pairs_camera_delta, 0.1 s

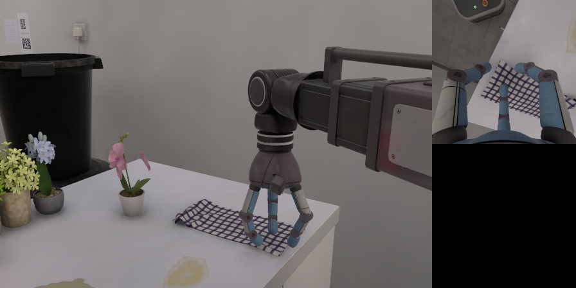R 100 155 737, 1 98 20, -82 -10 56, 48, tips 0 -34 148, 27 15 147, -27 15 147. Camera 1367, 0 -96 -28

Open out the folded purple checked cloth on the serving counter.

position x=+1 y=+1 z=-4 rotation rx=+0.5 ry=+10.1 rz=+2.8 grip=+22 thumb thumb_x=+0 thumb_y=-9 thumb_z=-2 index index_x=+11 index_y=+7 index_z=-1 middle middle_x=-11 middle_y=+6 middle_z=-1
